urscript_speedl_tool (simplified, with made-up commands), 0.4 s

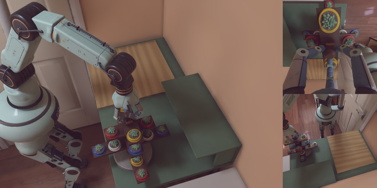R -84 824 598, 1 100 0, -97 1 23, 30, tips 0 -23 146, 20 12 146, -19 12 146. Base. Camera 1130, -3 76 65, 100 4 0

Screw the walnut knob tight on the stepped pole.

speedl(in_tool([-0.001, 0.000, 0.001, 0.00, 0.00, 0.00]), a=5)
rq_move(178)
set_thumb([0.000, -0.012, 0.001])
set_index([0.012, 0.007, 0.001])
set_middle([-0.014, 0.005, 0.001])
set_base([0.000, 0.000, 0.000])
